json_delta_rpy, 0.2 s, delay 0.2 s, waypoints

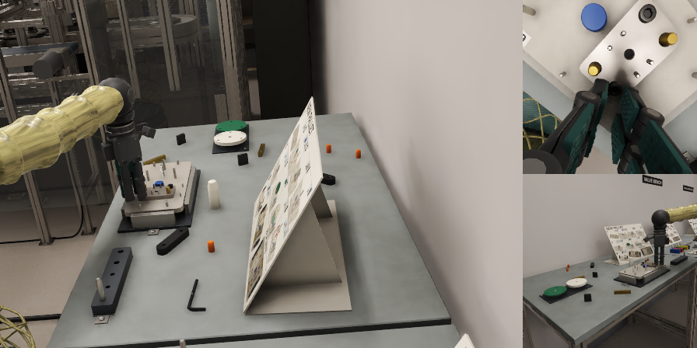R 548 -381 72, 1 0 -100, -2 -100 0, 16. Base. Camera 227 -1653 672, 42 80 -42, 86 -50 -8

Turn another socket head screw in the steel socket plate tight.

{"arm": {"position": {"x": 5.6, "y": -12.7, "z": 0.2}, "rotation": {"roll": -0.2, "pitch": 0.0, "yaw": 45.2}}, "base": {"forward": 0.1, "left": 0.0, "turn_left": 0.0}}
